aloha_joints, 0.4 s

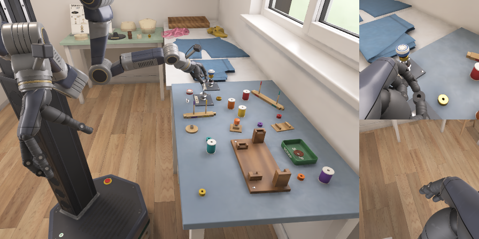R joints -76 39 86 140 -54 -97 64, 347 -275 255, 52 20 -83, -15 -94 -32, 96, tips 15 -12 123, 21 106 124, 4 106 125, -13 107 122, -28 104 102. L joints 4 -4 25 102 -25 -56 86, 419 464 97, 57 6 -82, 10 -100 0, 7, tips 18 -31 106, 18 -61 108, 6 -45 63, -10 -43 56, -22 -42 51. Torso joints 652. Base. Camera 713 -522 591, -33 75 -57, 92 40 -1
[0.065, -0.075, 0.433, 1.787, -0.442, -0.986, 1.497, 0.07, 0.018, -0.031, 0.106, 0.018, -0.061, 0.108, 0.006, -0.045, 0.063, -0.010, -0.043, 0.056, -0.022, -0.042, 0.051, -1.333, 0.678, 1.507, 2.451, -0.949, -1.695, 1.109, 1.00, 0.015, -0.012, 0.123, 0.021, 0.106, 0.124, 0.004, 0.106, 0.125, -0.013, 0.107, 0.122, -0.028, 0.104, 0.102, 0.652, 0.000, 0.000, 0.000]

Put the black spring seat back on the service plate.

[0.060, -0.169, 0.412, 1.849, -0.436, -0.982, 1.545, 0.00, 0.017, -0.036, 0.104, 0.019, -0.054, 0.105, 0.006, -0.045, 0.063, -0.010, -0.044, 0.056, -0.021, -0.041, 0.051, -1.331, 0.678, 1.507, 2.449, -0.949, -1.694, 1.110, 1.00, 0.015, -0.012, 0.123, 0.021, 0.106, 0.124, 0.004, 0.106, 0.125, -0.013, 0.107, 0.122, -0.028, 0.104, 0.102, 0.652, 0.000, 0.000, 0.000]
